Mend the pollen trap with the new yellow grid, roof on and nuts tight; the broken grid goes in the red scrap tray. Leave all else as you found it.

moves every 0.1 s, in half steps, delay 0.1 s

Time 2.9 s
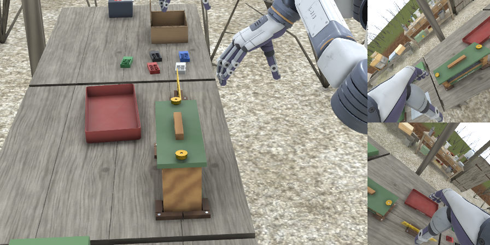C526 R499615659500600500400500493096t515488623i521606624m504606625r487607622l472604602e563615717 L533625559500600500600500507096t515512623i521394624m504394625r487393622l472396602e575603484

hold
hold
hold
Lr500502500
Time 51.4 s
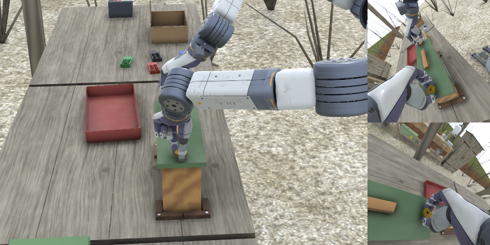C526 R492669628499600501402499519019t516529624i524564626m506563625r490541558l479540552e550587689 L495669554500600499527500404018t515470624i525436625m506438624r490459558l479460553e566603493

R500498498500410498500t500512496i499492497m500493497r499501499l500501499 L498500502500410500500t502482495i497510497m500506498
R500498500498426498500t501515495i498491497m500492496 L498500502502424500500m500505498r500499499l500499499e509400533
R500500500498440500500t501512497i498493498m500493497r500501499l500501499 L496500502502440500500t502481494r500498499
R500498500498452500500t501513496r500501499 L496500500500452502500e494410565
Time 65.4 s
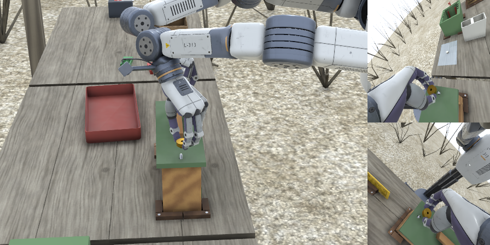C526 R495660627500600500598500518020t513529624i524564625m506564626r490543556l478541551e541599652 L499661555500600500439500579018t517471624i525436626m506439625r490457556l478458551e550598535

R578508499498590500500t503515496i499493498m500492497e519494657 L574504517500584500500e529440445
R582522496498596498500t503517495i499492498m500491497e531510658 L574516515500586498500t501482494m499505498e532438455
R580528495500596498500t503518494i498491497e540518651 L574520513500586498500e530448461
R580534494500596498500e549528640 L570524514500586498500e524474458
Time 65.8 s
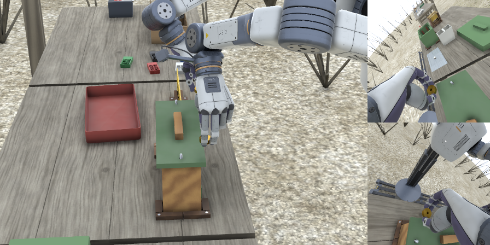C526 R510662627500600500592500461020t514529624i524564625m507564626r490543556l478541551e544597680 L512662558499600500489500599018t517470624i525436626m506439625r490457556l478458551e555585524

R574536495498596500500m499491496e558520627 L563526512500586498500e520492452
R566540494498596500500e563508611 L555534511500586498500e518500452
R554538495498594500500e561494589 L545538510500584500500e518500456
R546542494498596498500e557486571 L535544509500586500500e516506458
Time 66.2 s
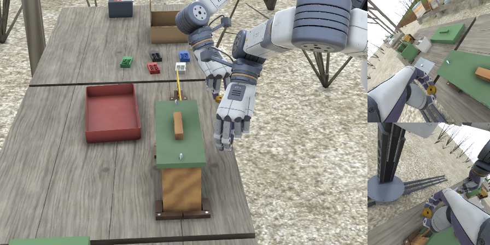C526 R523669626500600501552501415019t514530624i524564625m506564625r490543556l478541551e554600703 L524668561500600500545500589018t517470624i525436626m505439625r490457556l478458551e560582516

R536540495498594500500e547484554 L525548506500584500500t501482494e516512456
R524540496498588500500e535480533 L514550505500578500500e514522455
R514536495498578500500 L506552503500570500500e513548443
R504530496498562500500 L500544502500556500500e513558443
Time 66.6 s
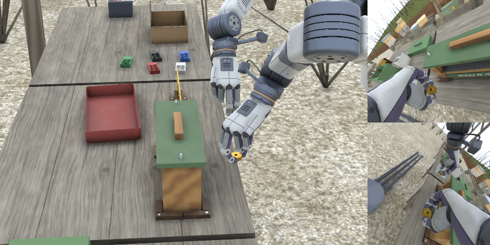C526 R529677625500600500494500400019t514530624i523564625m506563625r490543556l478541551e563596714 L528677562499600499585501553018t516470624i525436626m505438625r490457556l478458551e562584507

R499520494500544500500 L496534500502540500500e512548455
R496516496500536500500e488444459 L494526501502532500500e513534467
R496516500500532500500t502511497i499493498m500494498e488458463 L494526503500528500500e511536469
R498516500500532498500e493492485 L496526500500528500500e511538469
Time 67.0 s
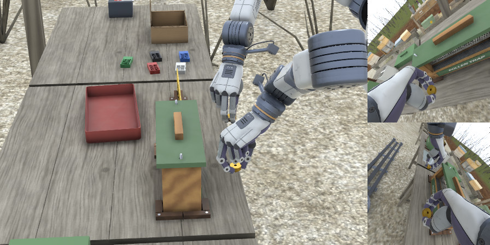C526 R529681624500600500465500406019t514530624i523564625m506563625r490543556l478541551e563586709 L528683562500600500596500527018t516470624i525436626m505438625r490457556l478458551e565593499

R498520498500534498500e496544518 L494530503500532500500e513538471
R490528497500550500500e498600544 L492546501500544500500e519552462
R480538498500566502500 L492564503500554500500e524570456
R470548499500580502500 L492572501502552500500t501482494m501505498e525576462
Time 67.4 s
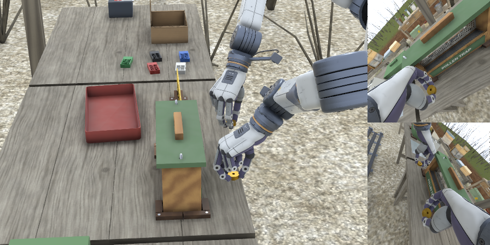C526 R529686624501600500441501419020t515529624i524564625m506563625r490543556l478541551e562592710 L526691563500600499600500503018t516470624i525436626m505438625r490457556l478458551e567601493

R469560495500588502500t501514496i499492498m500493498 L494570499502538502500e514558479
R473566492500578502500t501516495i498491497m500492497 L496554498502520502500
R482570496500560502500t501518495i498490497 L500540500
R490562499500534502500 L498524502500502500500
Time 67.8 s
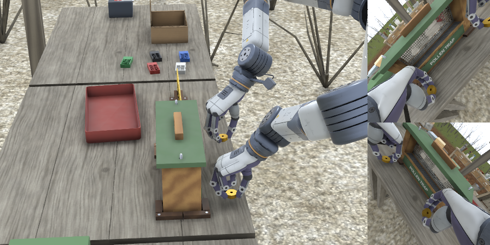C526 R524696623500600500411500455019t515529624i524564625m506563626r490543556l478541551e557611709 L526702563500600500598500480018t515470624i525436626m507438625r490457556l478458551e570612488

R496552500t501515496i499492498m500493497 L500518502
R500534500500504500500t501512497i499493498m500494498 L500512500
hold
hold
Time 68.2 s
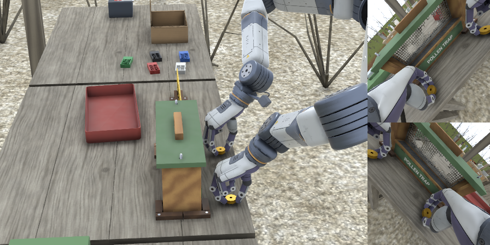C526 R522706623500600500405500469020t514529624i524564625m506563626r490543556l478541551e555620705 L525706563500600500598500479018t515470624i525436626m507438625r490457556l478458551e569615489

hold
R500500500
Rt501509498i499495499m500496499 Lt501488496i498509497m500504498
Rt500503500i500499500m500499500 Lt500496499i499503499m500501499
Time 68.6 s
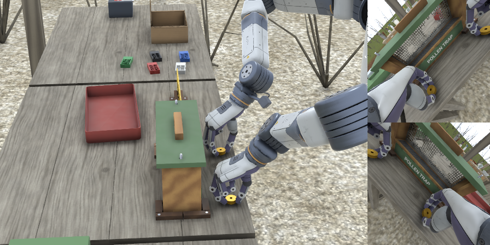C526 R522706623500600500405500469020t514529624i524564625m506563626r490543556l478541551e555621705 L525706563500600500598500479018t515470624i525436626m507438625r490457556l478458551e569615489

Rt500499500i500501500m500501500 Lt500501500i500499500m500499500
Rt500497500i500503500m500503500 Lt500503500i500496500m500497500
Rt500495500i500506500m500507500 Lt500505500i500494500m500494500
Rt501493500i500508500m500509500r500499502l501498503 Lt500508500i499491499m500490500r500500503l500501501
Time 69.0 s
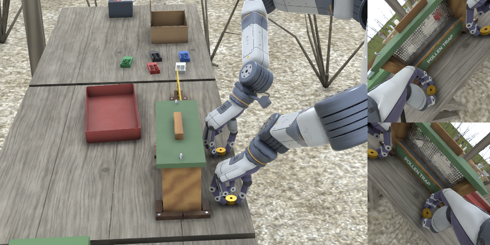C526 R522706623500600500405500469025t514526624i524566625m506565626r490543556l478541551e554621705 L525706563500600500598500480023t514473624i525434626m507435625r490457556l478458551e569615489

Rt501495500i500505500m500506499r500498506l501498505 Lt501505501i499494500m500493501r500501504l500502503
Rt501498500r500498504l500499504 Li499498500r500502507l501502506
Rr500498506l500499502 Lr500501504l501501504
Rr500499505l500500502 Lr500500503l501502503
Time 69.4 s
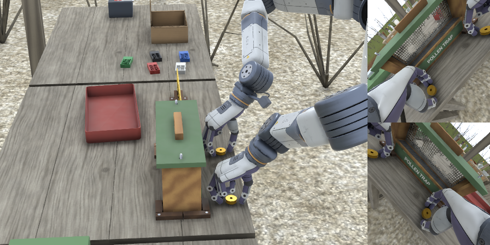C526 R522706623500600500405500469036t515521624i524572625m506573625r490541560l479540555e554621705 L525706563500600500598500480037t515479624i524427625m507427626r490458560l478460554e569615489

R500496500 L500496500r500500502l501501503
R500480500 L500480500
R502458502r500500502l501500502 L502460502r500500502l500500502
R509430505500502500500r500500501e509454515 L505430506500498500500r500501501e507450493
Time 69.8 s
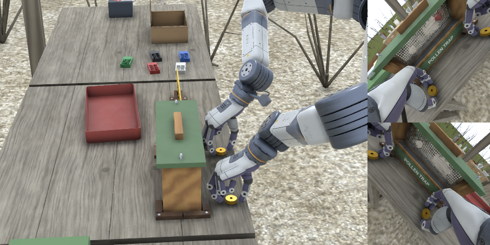C526 R522705623500600500405500469036t515521624i524572625m506573625r490540565l478539557e555620706 L525705563500600500598500480036t515479625i524428625m507427626r490459564l479461558e569615488

R517408510500504500500e516440523 L507406511500496500500r500501501l500500501e506436499
R528394519500508500500l500500501e525434530 L512388517500492500500r500501501e508428499
R531392527500510500500l500500501e534440537 L512386525500490500500e505432510
R516392539500514500500e542442542 L501386534500486500500e496430522
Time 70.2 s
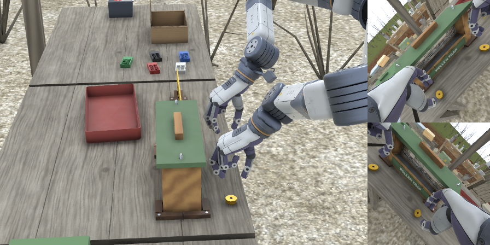C526 R526687626500600500404500473036t515521624i524572625m506573625r490540566l479539559e557610710 L527686565499600500599501483036t515479625i524428625m507427626r490460565l479461559e571604487

R493400549500514500500e548448544 L484394544500486500500e485432538
R457416558500514500500 L455408554500486498500
R429434561500514498500 L431428559500486498500
R409448561500512498500 L411444563500486498500
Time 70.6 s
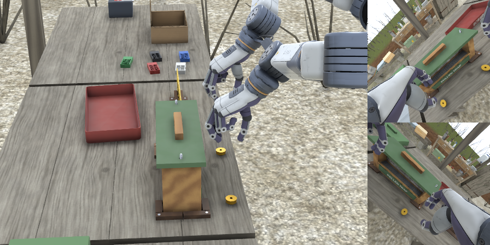C526 R523669635499600500402499482036t515521624i524572625m506573625r490540566l479539559e566600718 L522667574499600500600501492036t515479625i524428625m507427626r490460566l479461559e569591494

R401456560500512500500 L401460561500488500500
R399464558502510500500e506486501 L397472562500488500500e456492585
R399466556500510500500e497486494 L403488557500488502500e458502586
R400470552500510502500e491488489 L420514548500490502500e463516574
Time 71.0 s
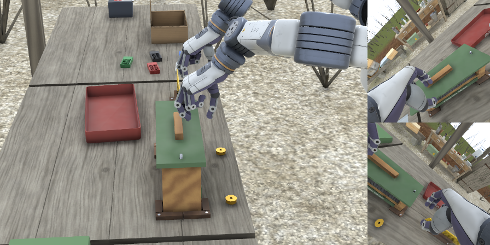C526 R504660646500600500401500489036t515521624i524572625m506573625r490540566l479539559e570598721 L504659586500600500600500501036t515479625i524428625m507427626r490460566l479461559e560588509

R406476549500508502500 L441540534e469532555
R423482537502506502500 L467556517e479534532
R446488525500504500500 L488554503
R473492513 L500534498
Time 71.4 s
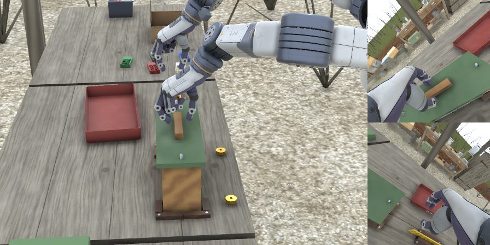C526 R488656655500600500400500494036t515521624i524572625m506573625r490540566l479539559e568596719 L494666592500600500600500504036t515479625i524428625m507427626r490460566l479461559e554592520

R492496505500502502500
L502500500500498500500
hold
hold
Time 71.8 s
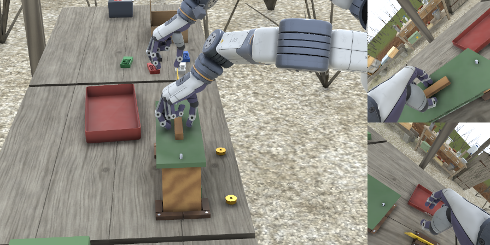C526 R486655656500600500400500495036t515521624i524572625m506573625r490540566l479539559e567596718 L494669592500600500600500505036t515479625i524428625m507427626r490460566l479461559e554595521

Lt500498500i499500500m499500500
Lt500487501i498505501m497506502
L500500500t502482498i499512497m497512496
Lt502480497i499512497m498512496
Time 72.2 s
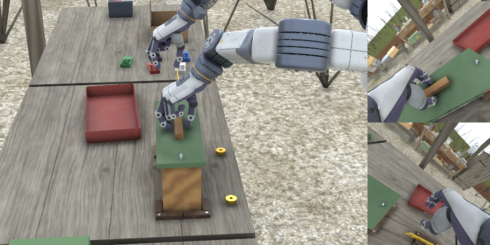C526 R486655656500600500400500495036t515521624i524572625m506573625r490540566l479539559e567596718 L494669592500600500600500505028t515473625i522430626m505430627r490460566l479461559e553595521

Lt503478494i499512496m500512495
Lt503476492i499512496m501511495
hold
Lt502475492
Lt501475491
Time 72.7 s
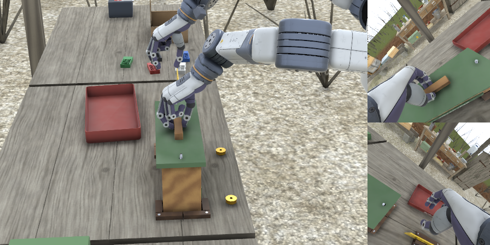C526 R486655656500600500400500495036t515521624i524572625m506573625r490540566l479539559e567596718 L494669592500600500600500505015t516466625i522436624m504436624r490460566l479461559e553595521

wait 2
Rt500503500i500499500m500499500 L500486500
Rt501512498i499494499m500495499r500500498l500500499 L500470500
Rt500504500i500498500m500498500r500499500l501500500 L500456500
Rt501514497i499493499m500493499r500500498l500500499 L500452500
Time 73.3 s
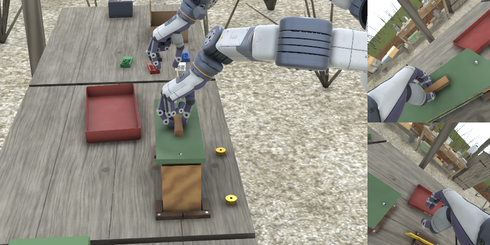C526 R486655656500600500400500495027t516528624i524569625m506570625r490540565l478539559e567596718 L494666592500600500600500505014t516466625i522436624m504436624r490460566l479461559e554594521

Rt500501500i500499500m500499500r500500501l500500501 L500448500
R500500496t501513496i499493498m500494498r500501498l500500499 L500452496
R502502478t499492502i501502501m500502501r500500501l500500501 L500454474e518472476
R506502455r500500501 L503460443e526476453
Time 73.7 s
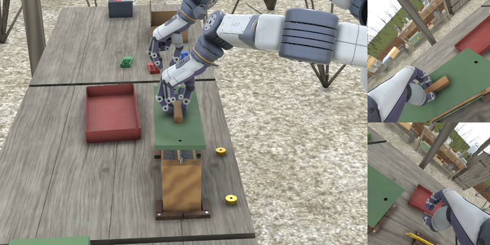C526 R486655656500600500400500495014t516536622i523564624m506566624r490540565l478539559e567596718 L494657591500600500600500505014t516466625i522436624m504436624r490460566l479461559e555590519

R511502425 L505468407e537482426
R513504404i500502500 L507478387e546496409
R514506390 L506488375e553502405
R516508388 L506494373e558508408
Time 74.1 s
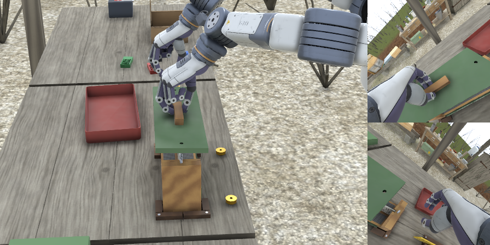C526 R487656641499600500400499495028t515526625i524568625m506569625r490540566l478539560e562594711 L495651574500600500600500505014t516466625i522436624m504436624r490460566l479461559e562586507

R514508390 L504498375e560510414
R514508390500500498500 L505498377e563514420
R516510388 L506500375e565520424
R516512388 L508502375e566520432
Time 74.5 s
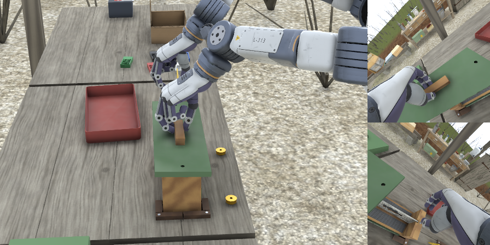C526 R490658620500600500400500495028t515526625i524569625m506569625r490540566l478539560e552593697 L495651549500600500600500505014t516466625i522436624m504436624r490460566l479461559e573588490

R516518388 L506502373e568522435
R514520392 L506502375e565524444
R512530411 L505504379e562522452
R509536429 L505504387
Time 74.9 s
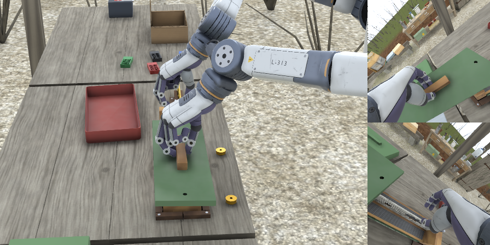C526 R493661599501600500400501495028t515526625i524569625m506569625r490540566l478539560e545593679 L497652525500600500600500505014t516465625i522436624m504436624r490460566l479461559e586593477

R504536461 L504502413
R502532484 L505500441
R500522500 L501500470
R500514504 L501498486
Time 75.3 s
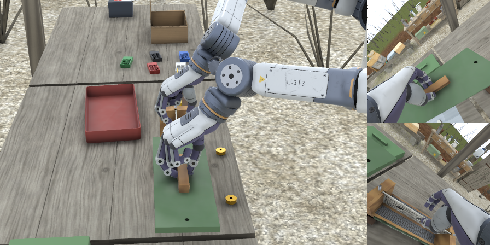C526 R494668591501600500400501495028t515526625i524569625m506569625r490540566l478539560e542597670 L498653509500600500600500505014t516466625i522436624m504436624r490460566l479461559e595597471

R500506502
hold
hold
L500498500
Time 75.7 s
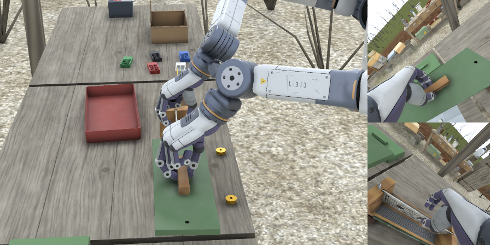C526 R494669591500600500400500495028t515526625i524569625m506569625r490540566l478539560e542598670 L498653508500600500600500505014t516465625i522436624m504436624r490460566l479461559e596597471

hold
R500508502t500504499m500499500
R502526500t501510498i499496499m500496499r500500499l501500499
R502540500500498500500t500504499i500499500m500499500r499500500l501500500
R500542500t501509498i500496499m500496499r500500498l501500499e495518492
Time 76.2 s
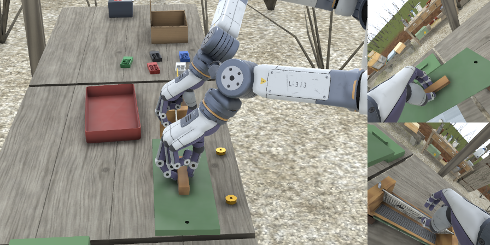C526 R494671591500600500400500495024t515529624i524568625m506567625r490540566l478539559e542599670 L498653508500600500600500505014t516465625i522436624m504436624r490460566l479461559e596597471

R500530500t500496501i500499501m500499501r500500501l500500501
R500514500t500503500i500498500m500498500r501500500l500500499
Rt499494502i500500501m500501501r500500501l500500501
hold
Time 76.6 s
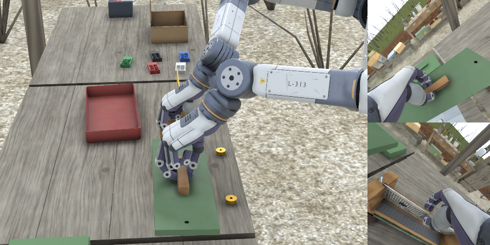C526 R494677591500600500400500494018t515532624i523565625m506565625r490540566l479539559e541602669 L497653508500600500600500505014t516465625i522436624m504436624r490460566l479461559e596597471

hold
Rt501507500i498496500m498496500
Rt501510499m498494499
Rt501510499
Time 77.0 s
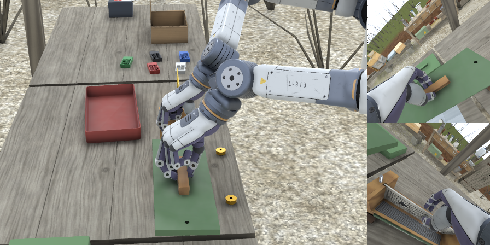C526 R494677591500600500400500494020t515530625i523565626m505565626r490540566l479539560e541602669 L497653508500600500600500505014t516465625i522436624m504436624r490460566l479461559e596597471

Rt501509498i499495499m500494498
Rt501506499i500495499m500494498
Rt501505499i500495499m500494498
Rt500508498i500495499m500494498
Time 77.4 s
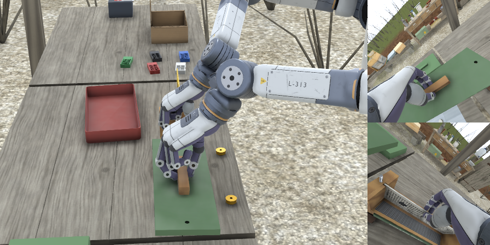C526 R494677591500600500400500494003t516540624i521559625m504557624r490540566l479539560e541602669 L498653508500600500600500505014t516465625i522436624m504436624r490460566l479461559e596597471

Rt500510497i499495499
Rt500512497i499495499m501495499
Rt500514495i499494498m501494498
Rt500515494i499493497
Rt500513495i500492497m500493497
Rm500492496
R500490500
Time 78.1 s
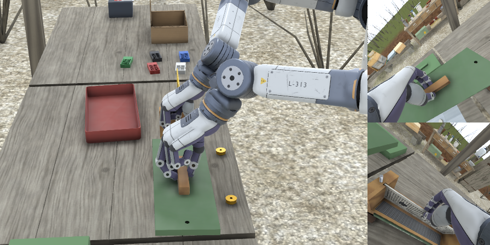C526 R494677591500600500400500494000t516541624i521555624m504555624r490540566l479539560e541602669 L498653508500600500600500505014t516465625i522436624m504436624r490460566l479461559e596597471

R500472500
R500448500
R500434500
R500426500e511456507
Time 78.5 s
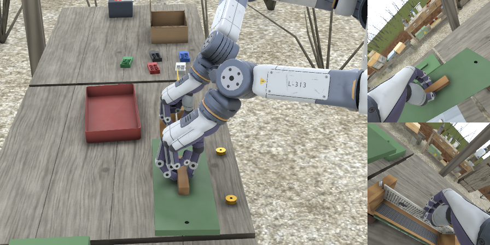C526 R494671591500600500400500494000t516541624i522554625m504554624r490540566l479539560e542600670 L497653508500600500600500505014t516465625i522436624m504436624r490460566l479461559e596597471

R502426500
R500424500
R500428500
R490438519500500504500
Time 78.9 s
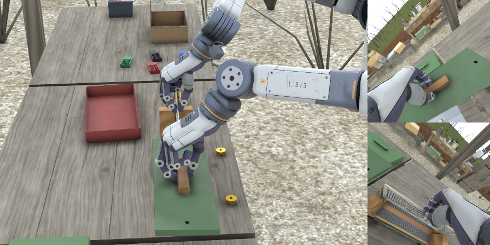C526 R494658591500600500400500494000t516541624i522554625m504554624r490540566l479539560e543592671 L497653508500600500600500505014t516465625i522436624m504436624r490460566l479461559e596597471

R475458551499498510500
R458484582498498516500e519496573
R447508601496498518500e522508584
R442522608496498520500
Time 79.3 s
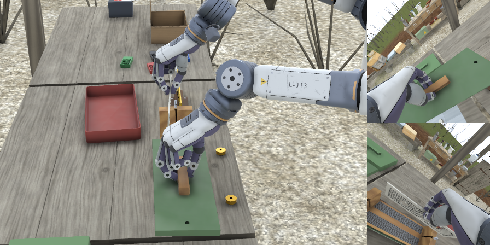C526 R488650601493600499400493493000t516541624i522555625m504554624r490540566l479539560e546589679 L498653508500600500600500505014t516466625i522436624m504436624r490460566l479461559e596597471

R442530608498498520500
R444534606498498522500
R443536604498498520500e527538572
R443538604498498520500e528538566
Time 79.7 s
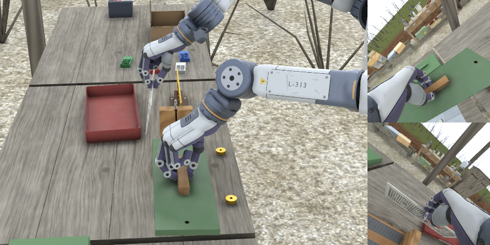C526 R476655622479598497402479492000t516541624i522555625m504554624r490540566l479539560e551595695 L497653508500600500600500505014t516465625i522436624m504436624r490460566l479461559e596597471

R443538604498498520500e528538558
R445540604498498522500e529544556
R445540604498498522500e529546550
R446542606498498520500e526548542
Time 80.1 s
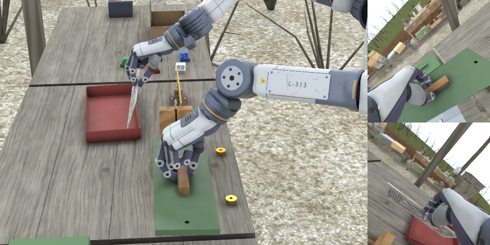C526 R465663642466594495406466491000t516541624i522555625m504554624r490540566l479539560e556602706 L497653508500600500600500505014t516465625i522436624m504436624r490460566l479461559e596597471

R445542604498498520500e523552536
R443542602498498520500e519556528
R443542602498498522500e518562520 Le500498500
R443544602498498522500
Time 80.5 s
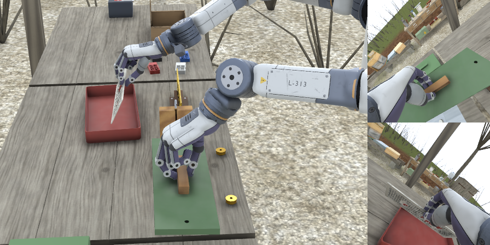C526 R455670659456590494411456490000t516541624i522555625m504554624r490540566l479539560e560612713 L497653508500600500600500505014t516465625i522436624m504436624r490460566l479461559e596597471

R447540597498498520500
R456536587500498516500
R468526563499498514500
R481516536
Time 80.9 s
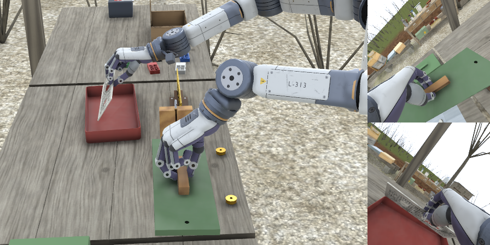C526 R443678679445583492418444489000t516541624i522555625m504554624r490540566l479539560e563625715 L497653508500600500600500505014t516466625i522436624m504436624r490460566l479461559e596597471

R490508519
R495502509
R498500504500502502500
hold
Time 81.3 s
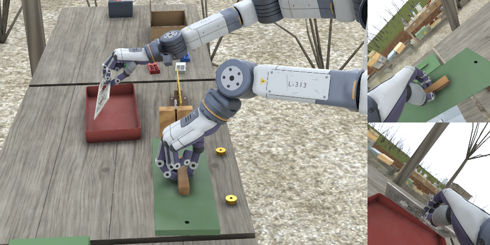C526 R441680683442581492420442489000t516541624i522555625m504554624r490540566l479539560e563631714 L497653508500600500600500505014t516466625i522436624m504436624r490460566l479461559e596597471

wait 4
R500498498
hold
hold
R504512500500498500500
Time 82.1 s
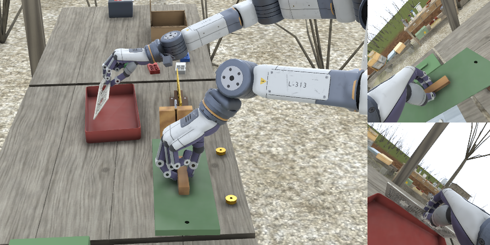C526 R441680683442581492420441489000t516541624i522555625m504554624r490540566l479539560e564631714 L497653508500600500600500505014t516466625i522436624m504436624r490460566l479461559e596597471

R506528499500496500500
R508540501500496500500
R504540502
R502536502
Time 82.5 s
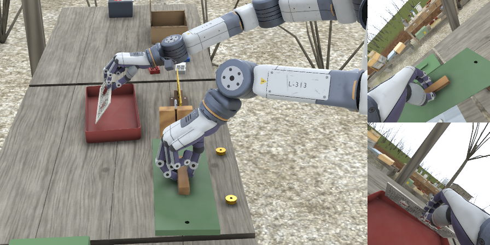C526 R442684683442581491420441488000t516541624i522555625m504554624r490540566l479539560e564635714 L497653508500600500600500505014t516466625i522436624m504436624r490460566l479461559e596597471

R500534500
R500530500
R500528500
hold
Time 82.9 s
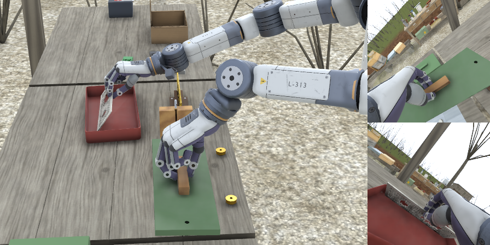C526 R442691683442581491420441488000t516541624i522555625m504554624r490540566l479539560e565642712 L497653508500600500600500505014t516466625i522436624m504436624r490460566l479461559e596597471

R502508500
hold
hold
R500498500
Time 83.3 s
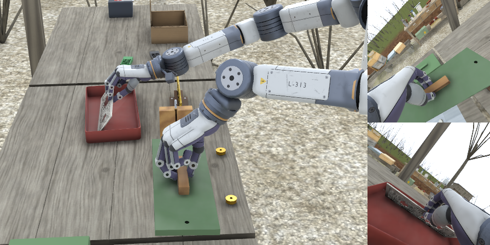C526 R442693683442581491420441488000t516541624i522555625m504554624r490540566l479539560e565644711 L497653508500600500600500505014t516466625i522436624m504436624r490460566l479461559e596597471

Rt499501499i499497499m500498499
Rt499500500i500499500m500499500
Rt500498500i500502500m500502500
Rt500497500i500505500m500505500
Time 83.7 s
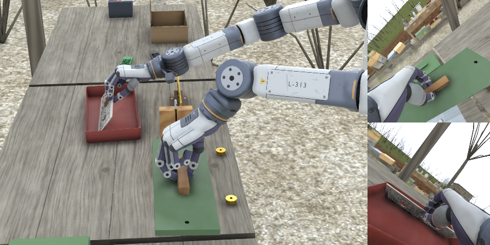C526 R442693683442581491420441488000t515539625i521555625m504554624r490540566l479539560e565644711 L497653508500600500600500505014t516466625i522436624m504436624r490460566l479461559e596597471

Rt500488499i500512500m500512500
Rt500488499i501511500m501512501
Rt500491500i502507501m502507502
hold
